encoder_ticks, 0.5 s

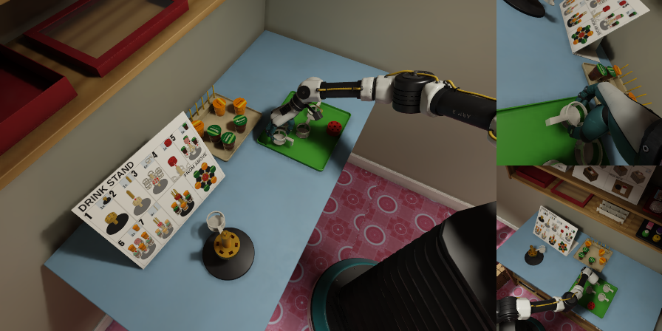R joints -5 63 52 103 -43 -56, 302 -686 857, 0 0 -100, 100 4 0, 49, tips 15 15 124, 24 79 125, 6 79 125, -10 40 59, -21 40 54. Torso joints 459. Base. Camera 610 -32 1745, -14 -52 -84, -97 26 0
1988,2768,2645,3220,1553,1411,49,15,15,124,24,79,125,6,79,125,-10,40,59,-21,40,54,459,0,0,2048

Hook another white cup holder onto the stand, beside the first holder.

1874,2774,2926,2795,1678,2074,34,16,37,120,23,67,123,6,68,122,-10,41,57,-21,41,51,459,0,0,2048
